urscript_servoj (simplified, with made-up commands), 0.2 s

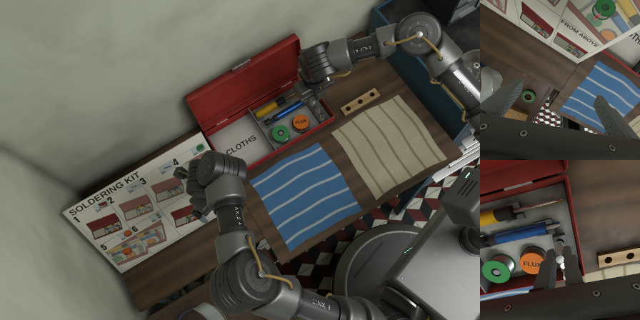R joints 113 11 -121 76 -69 28 -8, 610 -160 73, 0 0 -100, -32 -95 0, 13. L joints 135 23 -131 85 -74 42 142, 568 280 224, 0 0 -100, 0 -100 0, 110. Torso joints 655. Base. Camera 205 370 1428, 31 -16 -94, -74 -66 -13
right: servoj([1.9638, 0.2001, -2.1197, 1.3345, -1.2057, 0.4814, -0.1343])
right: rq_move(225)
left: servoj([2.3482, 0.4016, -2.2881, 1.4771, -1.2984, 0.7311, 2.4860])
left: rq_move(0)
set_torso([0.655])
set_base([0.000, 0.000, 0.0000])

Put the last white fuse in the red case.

right: servoj([1.9597, 0.1998, -2.1202, 1.3335, -1.2035, 0.4782, -0.1339])
right: rq_move(237)
set_base([0.000, 0.000, 0.0004])
